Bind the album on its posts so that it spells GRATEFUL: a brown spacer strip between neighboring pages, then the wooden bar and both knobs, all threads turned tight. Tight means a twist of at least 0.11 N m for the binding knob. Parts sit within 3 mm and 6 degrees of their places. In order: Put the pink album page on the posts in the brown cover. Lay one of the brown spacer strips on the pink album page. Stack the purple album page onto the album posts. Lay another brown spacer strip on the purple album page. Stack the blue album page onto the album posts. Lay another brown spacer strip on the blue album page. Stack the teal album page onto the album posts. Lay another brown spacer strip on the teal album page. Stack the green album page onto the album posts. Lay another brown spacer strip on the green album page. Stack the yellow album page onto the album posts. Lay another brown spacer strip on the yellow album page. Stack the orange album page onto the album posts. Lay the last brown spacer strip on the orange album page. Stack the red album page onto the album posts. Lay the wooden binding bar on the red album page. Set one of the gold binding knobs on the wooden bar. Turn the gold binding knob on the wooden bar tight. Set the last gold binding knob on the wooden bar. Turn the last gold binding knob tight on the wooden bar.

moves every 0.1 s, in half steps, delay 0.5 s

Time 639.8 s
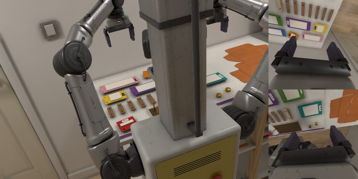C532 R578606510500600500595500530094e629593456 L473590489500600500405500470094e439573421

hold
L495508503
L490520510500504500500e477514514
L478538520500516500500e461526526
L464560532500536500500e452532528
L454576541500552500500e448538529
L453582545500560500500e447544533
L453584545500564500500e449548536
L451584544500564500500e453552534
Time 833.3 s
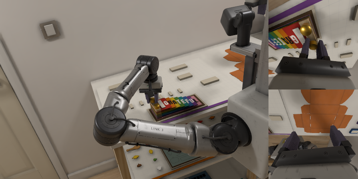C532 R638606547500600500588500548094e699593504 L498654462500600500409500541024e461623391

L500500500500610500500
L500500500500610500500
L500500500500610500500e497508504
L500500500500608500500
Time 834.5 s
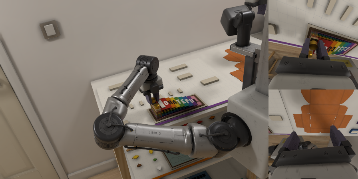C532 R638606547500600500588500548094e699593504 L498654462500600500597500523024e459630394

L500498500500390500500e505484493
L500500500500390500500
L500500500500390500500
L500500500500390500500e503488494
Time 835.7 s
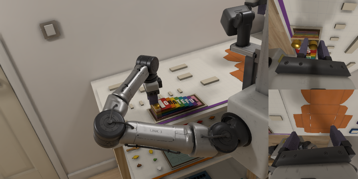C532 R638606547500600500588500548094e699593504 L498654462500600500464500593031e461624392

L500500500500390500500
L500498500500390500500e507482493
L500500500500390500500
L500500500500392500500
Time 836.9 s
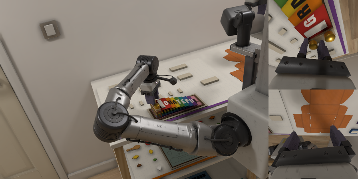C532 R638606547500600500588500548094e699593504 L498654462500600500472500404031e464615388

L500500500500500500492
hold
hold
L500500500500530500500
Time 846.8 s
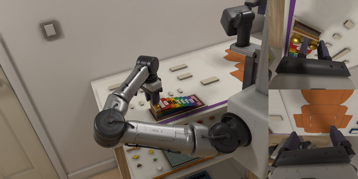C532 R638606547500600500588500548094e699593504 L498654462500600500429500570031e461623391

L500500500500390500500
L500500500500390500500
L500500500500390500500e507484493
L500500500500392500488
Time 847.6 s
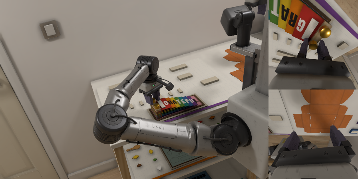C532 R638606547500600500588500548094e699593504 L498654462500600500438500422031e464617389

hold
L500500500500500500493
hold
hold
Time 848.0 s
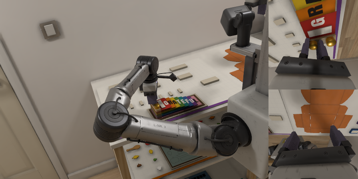C532 R638606547500600500587500548094e699593504 L498654462500600500495500400024e465614388

L500500500500530500504
L500500500500562500500
L500500500500586500500
L500500500500602500500e495512503
L500500500500608500500
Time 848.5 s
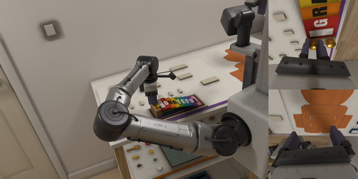C532 R638606547500600500588500548094e699593504 L498654462500600500498500400024e465614388

L500500500500610500500
L500500500500610500500e493514505
L500500500500610500500
L500500500500610500500
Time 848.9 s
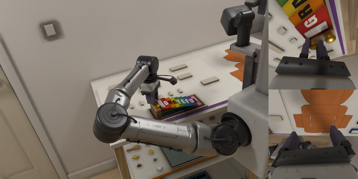C532 R638606547500600500588500548094e699593504 L498654462500600500441500419024e463617389

L500500500500610500500e495512503
L500500500500610500500
L500500500500610500500
L500500500500610500500e497510506
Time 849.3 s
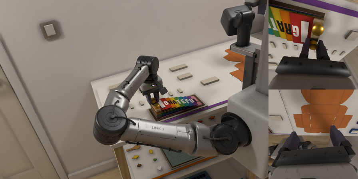C532 R638606547500600500587500548094e699593504 L498654462500600500401500490024e462621390

L500500500500610500500
L500500500500610500500
L500500500500610500500e497512506
L500500500500610500500
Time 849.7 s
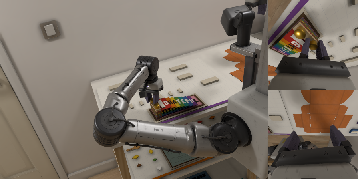C532 R638606547500600500588500548094e699593504 L498654462500600500426500567024e461624391

L500500500500610500500
L500500500500610500500e497508504
L500500500500610500500
L500500500500610500500
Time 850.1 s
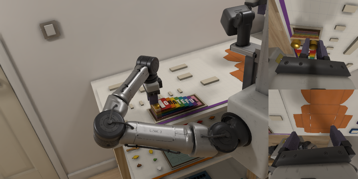C532 R638606547500600500588500548094e699593504 L498654462500600500500500600024e460627392

L500500500500606500510e497510504
L500500500500592500507
L500500500500568500500
L500500500500512500500
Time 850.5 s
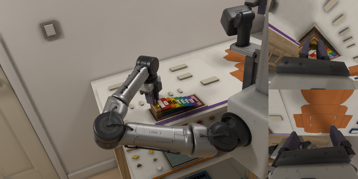C532 R638606547500600500587500548094e699593504 L498654462500600500574500567024e459629393

L502500500500456500500
L502500500500418500500e505486497
L500500500500398500500
L498500500500390500500
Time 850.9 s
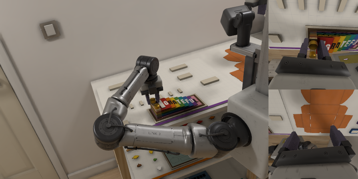C532 R638606547500600500588500548094e699593504 L498654462500600500600500505034e458631395

L500500500500390500500e503488494
L500500500500390500500
L500500500500390500500e505484495
L500500500500390500500
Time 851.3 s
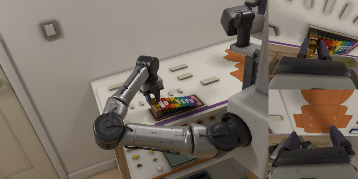C532 R638606547500600500588500548094e699593504 L498654462500600500584500555031e459629394

L500500500500390500500
L500500500500392500500e505486495
L500500500500390500500
L500498500500390500500
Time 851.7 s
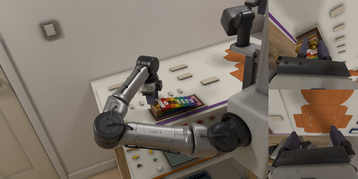C532 R638606547500600500588500548094e699593504 L498655462500600500515500599031e460627393

L500500500500390500500e505486495
L500500500500390500500
L500500500500390500500e507482493
L500500500500390498500
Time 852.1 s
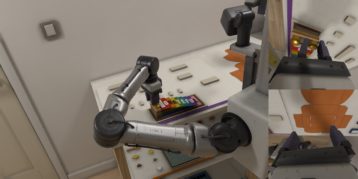C532 R638606547500600500588500548094e699593504 L498654462500600500437500577031e461624391

L500498500500390500500
L500500500500390500500e507484495
L500500500500390500500
L500500500500392500500
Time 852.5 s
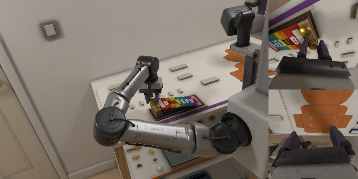C532 R638606547500600500588500548094e699593504 L498655462500600500400500504031e462621390

L500500500500394500482e507484493
L500500500500408500500
L500500500500428500500
L500500500500458500500
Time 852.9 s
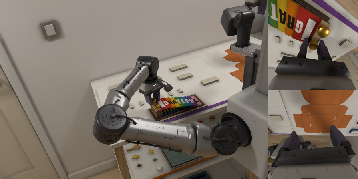C532 R638606547500600500588500548094e699593504 L498654462500600500430500429031e463618389

hold
hold
hold
hold
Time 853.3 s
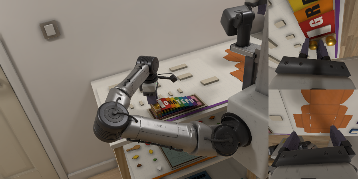C532 R638606547500600500588500548094e699593504 L498654462500600500491500400024e464615388

hold
L500500500500528500500
L500500500500560500500e498504502
L500500500500586500500
L500500500500602500500
L500500500500608500500e493514505
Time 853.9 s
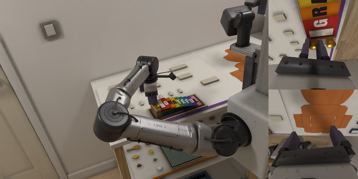C532 R638606547500600500588500548094e699593504 L498654462500600500498500400024e465615388

L500500500500610500500
L500500500500610500500
L500500500500608500500e495514505
L502500500500610500500
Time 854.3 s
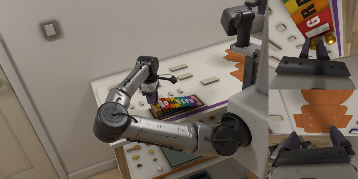C532 R638606547500600500588500548094e699593504 L498654462500600500450500414024e463618389

L502500500500610500500
L500500500500610500500e495512503
L500500500500610500500
L500500500500606500500
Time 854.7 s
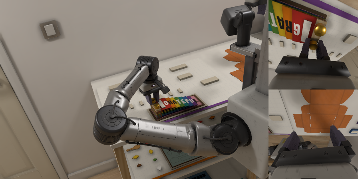C532 R638606547500600500588500548094e699593504 L498654462500600500402500479024e462621390

L500500500500602500500e497508504
L502500500500596500500
L502500500500588500500
L500500500500582500500
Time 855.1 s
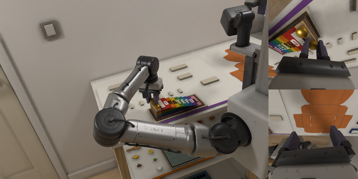C532 R638606547500600500588500548094e699593504 L498655462500600500419500558024e461624391

L500500500500578500500e498506502
L500500500500572500500
L500500500500566500500
L500500500500562500500
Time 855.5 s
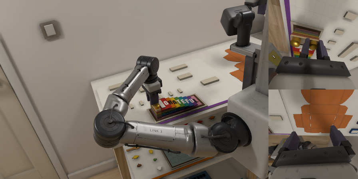C532 R638606547500600500588500548094e699593504 L498655462500600500480500598024e460626392

L500500500500556500500
L500500500500548500500e500500500
L500500500500538500500
L500500500500522500500
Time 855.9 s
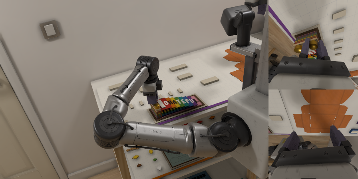C532 R638606547500600500588500548094e699593504 L498655462500600500535500594025e459628393

hold
hold
L500500500500518500500
L500500500500536500500
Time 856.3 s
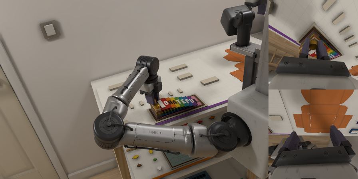C532 R638606547500600500588500548094e699593504 L498655462500600500568500573024e459629393

L500500500500548500500
L500500500500554500500
L500500500500556500500
L500500500500556500500e500502500
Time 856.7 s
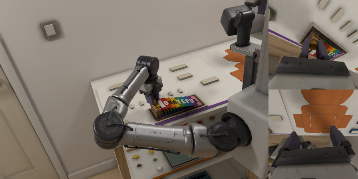C532 R638606547500600500588500548094e699593504 L498655462500600500573500568024e459629394

L500500500500550500500
L500500500500542500500
L500500500500530500500
L500500500500520500500
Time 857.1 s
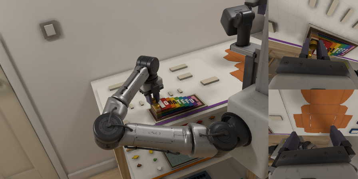C532 R638606547500600500588500548094e699593504 L498654462500600500593500538024e458631395

hold
L500500500500504500500
hold
hold
